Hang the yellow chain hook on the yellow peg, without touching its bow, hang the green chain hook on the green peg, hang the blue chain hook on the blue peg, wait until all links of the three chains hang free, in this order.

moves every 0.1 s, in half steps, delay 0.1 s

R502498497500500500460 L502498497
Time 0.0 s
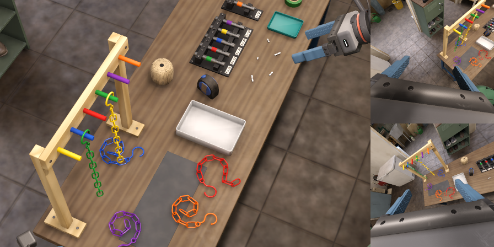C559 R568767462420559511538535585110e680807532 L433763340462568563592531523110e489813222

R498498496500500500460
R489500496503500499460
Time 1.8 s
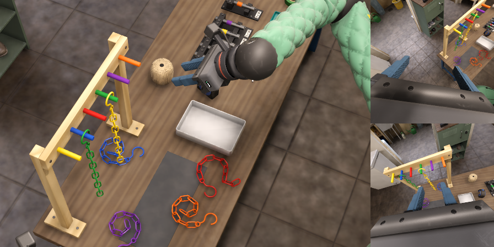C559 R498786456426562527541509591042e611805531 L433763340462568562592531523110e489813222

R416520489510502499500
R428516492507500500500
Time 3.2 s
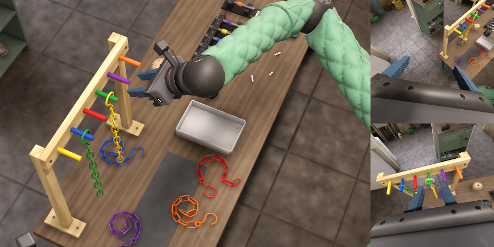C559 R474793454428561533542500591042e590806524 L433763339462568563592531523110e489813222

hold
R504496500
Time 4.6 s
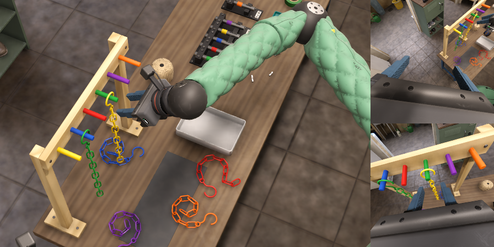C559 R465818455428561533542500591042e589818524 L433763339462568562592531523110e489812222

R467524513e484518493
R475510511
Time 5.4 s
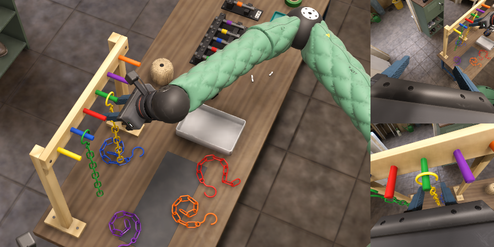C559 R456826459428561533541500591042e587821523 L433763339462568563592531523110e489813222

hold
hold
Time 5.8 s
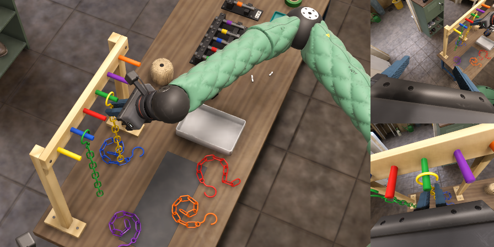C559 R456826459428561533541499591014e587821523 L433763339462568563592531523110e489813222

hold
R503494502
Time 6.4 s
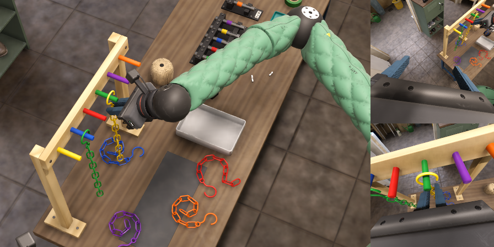C559 R457824458428561533541499591013e587820523 L433763339462568563592531523110e489813222

R550496479
R551498470
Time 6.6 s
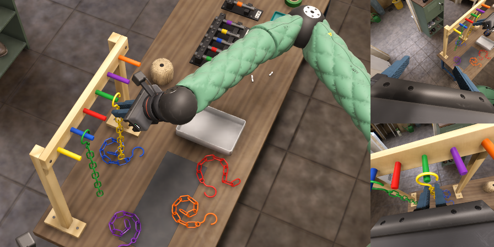C559 R462824456428561533541499591013e588820523 L433763339462568563592531523110e489813222

R542498460
R523498446e466496482
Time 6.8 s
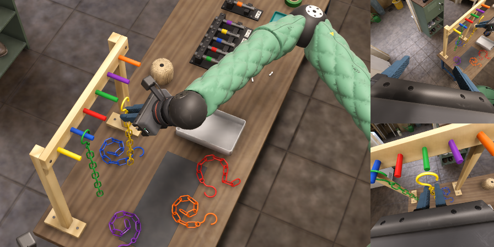C559 R467824452428561533541500591013e590821524 L433763339462568563592531523110e489813222

R496498428e441500470 Le497506510
R477498417499500502500e420498455
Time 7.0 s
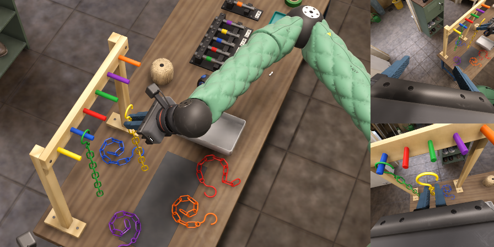C559 R468823446428561533541500591013e587820523 L433763340462568562592531523110e489813222

R467502415 L501500498
R464492416
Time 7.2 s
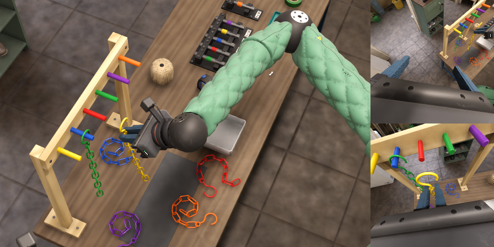C559 R465824437427560533542500591013e579820519 L433763339462568563592530523110e489813222

R467498415
R467496422
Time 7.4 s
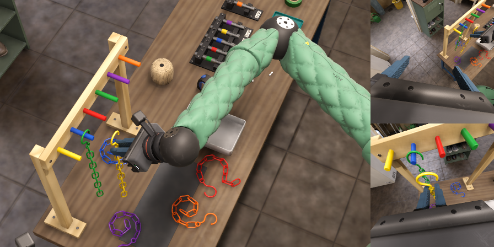C559 R460824427428561533542500591013e570819513 L433763339462568563592530523110e489813222

R466496428e430500442
R465496445e444498450 L505496503
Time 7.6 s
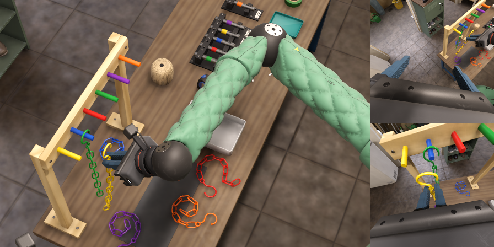C559 R456824419428560533541500591013e562819507 L433763339462568563592531523110e489813222

R466496468e462500466
R472496488 L504494505
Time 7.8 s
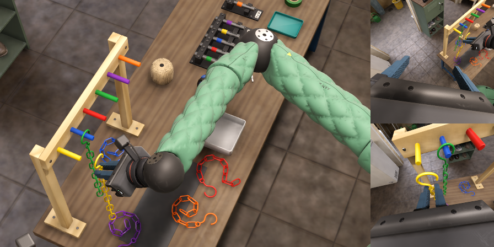C559 R452824413428560533542500591013e556818501 L433763339462568563592530523110e489813222

R481498500
R487496506
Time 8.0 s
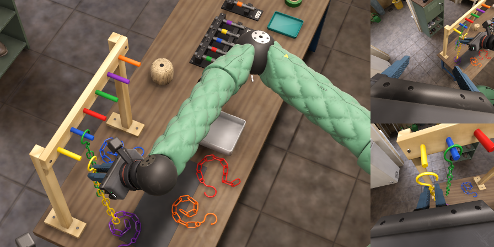C559 R449824412428561533541500591013e553818499 L433763339462568563592531523110e489813222

R492496505
R498498503
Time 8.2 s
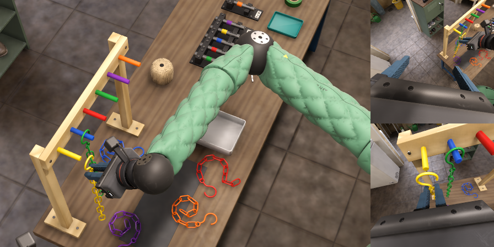C559 R447824413427560533541500591013e553818499 L433763339462568562592531523110e489813222

R501498503
hold
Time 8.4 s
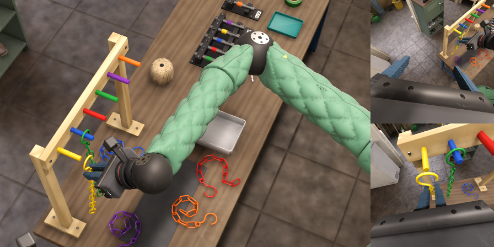C559 R447824413427560533541500591013e553818499 L433763339462568563592531523110e489813222

hold
L504496500
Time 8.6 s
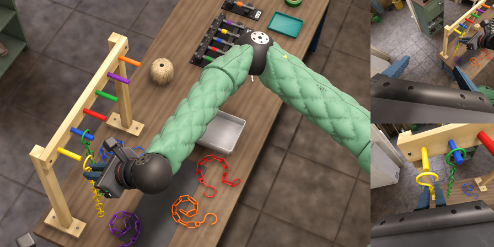C559 R447824413427560533541500591013e553818499 L433763339462568563592531523110e489813222

hold
hold
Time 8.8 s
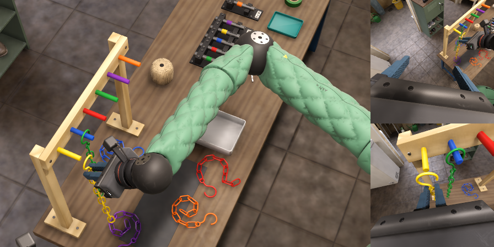C559 R447824413427560533541500591013e553818499 L433763339462568563592531523110e489813222

hold
hold
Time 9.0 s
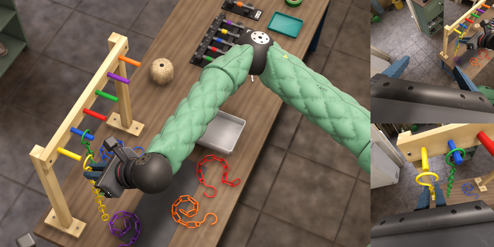C559 R447824413427560533541500591013e553818499 L433763339462568563592531523110e489813222

R497496505 L503496502
R488496509
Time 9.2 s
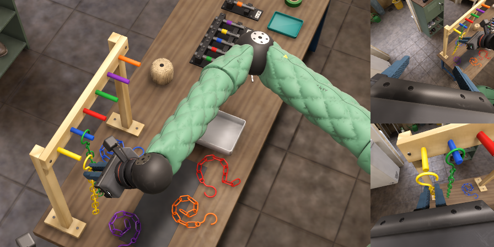C559 R447824413427560533541500591013e553818499 L433763339462568563592531523110e489813222

R476498513
R467500516
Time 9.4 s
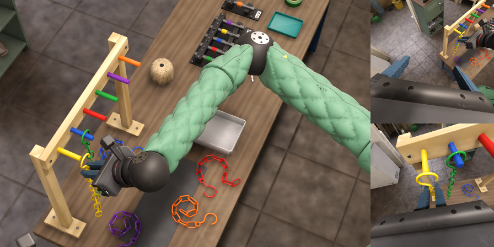C559 R444824414427560533541500591013e553818499 L433763339462568563592531523110e489813222

R464500518
R465500519
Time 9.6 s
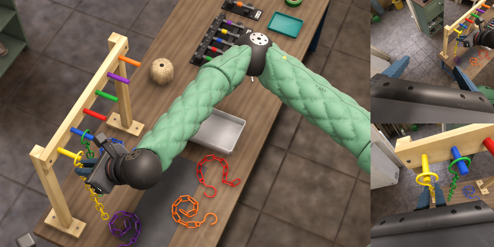C559 R440824416428561533541500591013e552818498 L433763339462568563592531523110e489813222

R474502517
R485504510
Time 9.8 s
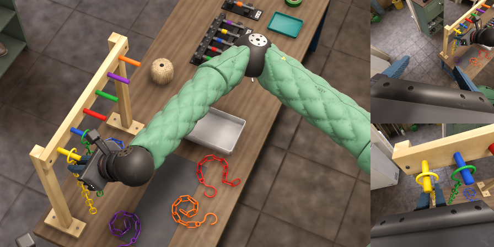C559 R436825418428561533542500591013e551819498 L433763339462568563592531523110e489813222

R495504504
hold
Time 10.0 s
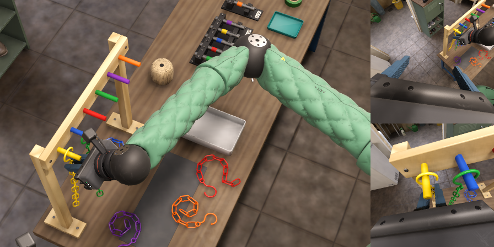C559 R434826419427560533541500591013e551819497 L433763339462568563592531523110e489813222

R502498501
hold
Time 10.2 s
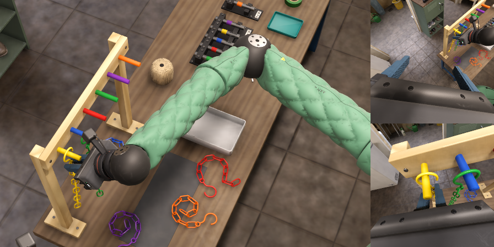C559 R434826419427560533541500591013e551819497 L433763339462568563592531523110e489813222

hold
R502498501498500499528
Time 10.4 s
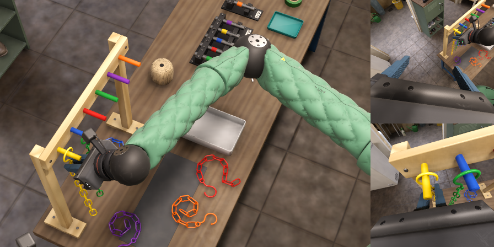C559 R434826419427560533541500591013e551819497 L433763339462568563592531523110e489813222

hold
hold
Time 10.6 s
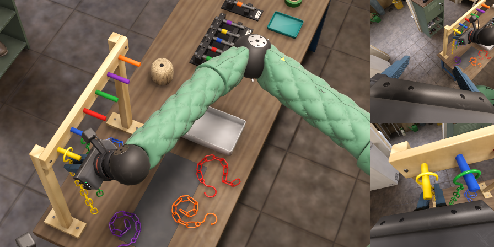C559 R434826419427561533541501591013e551819497 L433763339462568563592531523110e489813222

R503498502
hold
